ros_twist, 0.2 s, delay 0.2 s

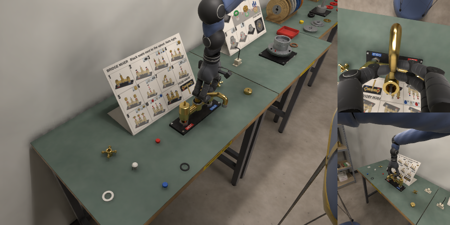R 574 -312 139, 1 -4 -100, 19 98 -4, 10, tips 0 -19 158, 15 14 160, -15 13 160. Camera 313 507 844, 34 -64 -69, -88 -47 0

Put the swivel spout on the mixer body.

twist: {linear: {x: 0.000, y: 0.004, z: -0.048}, angular: {x: 0.00, y: 0.00, z: 0.00}}
gripper: {position: 0.000}
thumb: {thumb_x: 0.000, thumb_y: 0.000, thumb_z: 0.000}
index: {index_x: 0.000, index_y: 0.000, index_z: 0.000}
middle: {middle_x: 0.000, middle_y: 0.000, middle_z: 0.000}
